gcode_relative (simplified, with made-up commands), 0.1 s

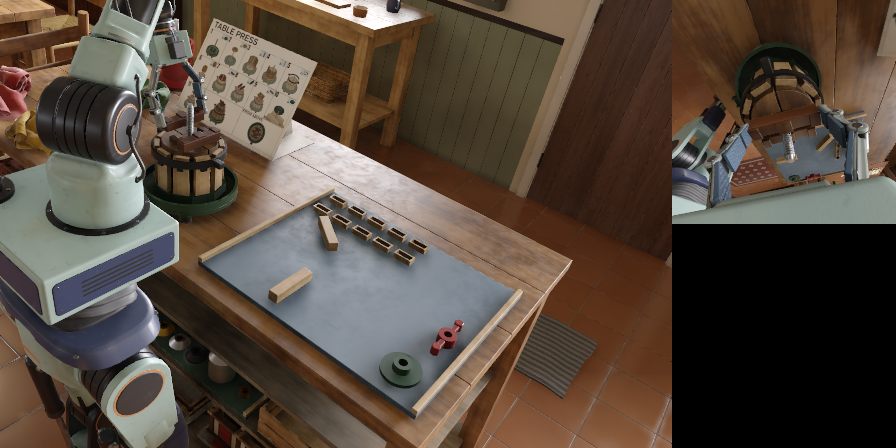R 435 310 211, 2 -35 -94, 100 1 1, 109. Base. Camera -375 -702 830, 69 45 -56, 63 -77 15

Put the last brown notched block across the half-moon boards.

G91 G1 X-0.5 Y1.3 Z-5.9 A-0.1 B0.3 C0.0 S99.5
